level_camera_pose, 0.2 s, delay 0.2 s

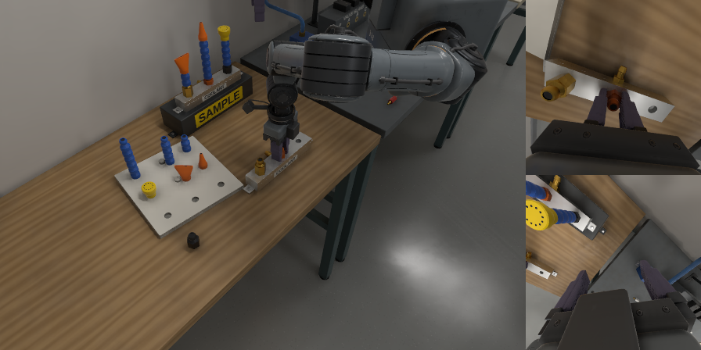R -20 547 1166, 0 100 0, -11 0 99, 94. L 40 756 765, 0 100 0, 53 0 85, 25. Base. Camera 804, -1 74 67, 100 1 0
R495637541500600500489500599094 L510689441500600500553500585025 B500500500

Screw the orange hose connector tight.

L510689441500600500597500523014
